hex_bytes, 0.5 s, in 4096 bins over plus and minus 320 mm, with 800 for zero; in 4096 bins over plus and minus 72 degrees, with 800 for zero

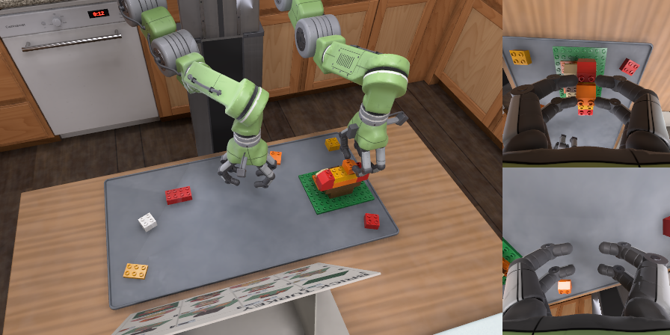R -7 752 594, 0 100 0, -99 0 13, 34, tips 18 -25 131, 18 25 131, -18 25 130, -18 -25 131. L 257 695 601, 0 100 0, 29 0 -96, 22, tips 18 19 131, 18 -19 130, -18 -21 131, -18 20 131. Base. Camera 806, 0 76 65, 100 0 0

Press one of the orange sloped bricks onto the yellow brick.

7FE8027FE800800800BAA8008008008008008008008008008008008007FD7FB85C800800800D3E80080080080080080080080B7FA8007FA7F9800800800
